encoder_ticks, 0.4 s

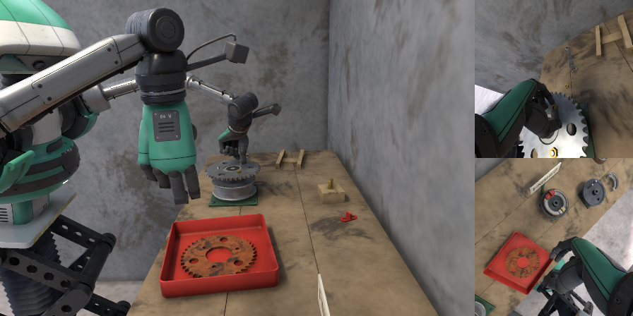R joints 114 74 -80 104 -77 111 -56, 449 -311 1059, 0 65 -76, -1 -76 -65, 39, tips 16 19 124, 24 74 125, 6 73 125, -10 40 66, -22 39 60. L joints 116 12 -118 68 97 -108 153, 566 143 912, 0 1 -100, 26 -97 -1, 3, tips 18 -33 107, 18 -60 108, 6 -43 74, -10 -40 66, -22 -39 59. Torso joints 202. Base. Camera 496 -802 1249, 6 95 -32, 99 -9 -7
3346,2890,1142,3233,1175,3306,1411,39,16,19,124,24,74,125,6,73,125,-10,40,66,-22,39,60,3365,2187,709,2816,3153,818,3786,3,18,-33,107,18,-60,108,6,-43,74,-10,-40,66,-22,-39,59,202,0,0,2048

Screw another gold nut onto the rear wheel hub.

3346,2891,1142,3233,1175,3305,1411,39,15,19,124,24,73,125,6,73,125,-10,40,65,-21,39,59,3390,2226,705,2919,3085,871,3693,1,18,-35,105,19,-55,106,6,-43,74,-10,-40,65,-21,-39,58,202,0,0,2048
